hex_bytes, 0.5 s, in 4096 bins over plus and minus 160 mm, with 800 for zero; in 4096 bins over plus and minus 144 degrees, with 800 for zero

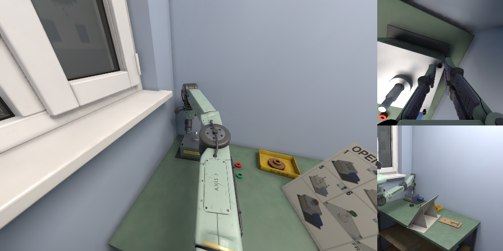R -1 433 678, -3 100 2, -9 -2 100, 16. Base. Camera 537, 0 51 86, 100 0 0

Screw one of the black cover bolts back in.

82083B8048037FB4E2DD8800800800
